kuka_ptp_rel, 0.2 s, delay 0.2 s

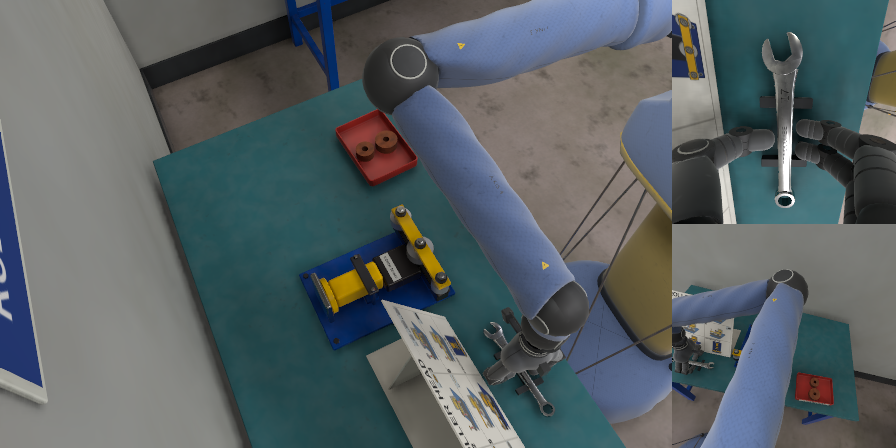R joints 95 4 -113 113 -67 -2 15, 533 142 7, -3 0 -100, -100 -3 3, 24, tips 0 -22 157, 15 23 161, -15 25 162. Torso joints 750. Base. Camera 909 352 1182, -11 -50 -86, -93 35 -8

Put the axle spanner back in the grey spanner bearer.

PTP_REL {A1 0.99, A2 0.26, A3 0.97, A4 0.75, A5 -0.65, A6 1.00, A7 0.57}
GRIP(46.3)
SET_thumb({thumb_x 0.0, thumb_y -9.6, thumb_z 1.1})
SET_index({index_x 0.0, index_y 9.6, index_z 0.1})
SET_middle({middle_x 0.0, middle_y 9.5, middle_z 0.3})
